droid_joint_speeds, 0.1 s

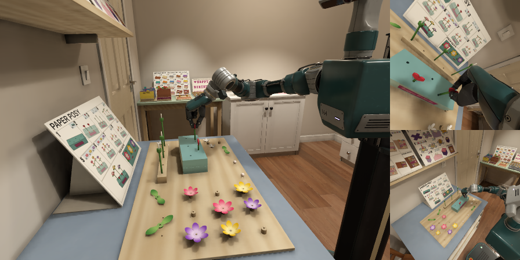R joints 68 49 -61 118 43 -89 47, 558 -153 138, 10 -18 -98, 99 14 8, 0, tips 15 38 124, 16 52 126, 7 44 64, -10 42 58, -21 41 52. Torso joints 616. Base. Camera 490 691 404, 7 -94 -32, -100 -7 -3

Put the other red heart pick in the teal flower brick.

[-0.04, 0.00, -0.02, 0.00, -0.04, 0.03, 0.01, 1.00, 0.000, 0.000, 0.000, 0.000, 0.000, 0.000, 0.000, 0.000, 0.000, 0.000, 0.000, 0.000, 0.000, 0.000, 0.000, 0.000, 0.000, 0.000, 0.00]
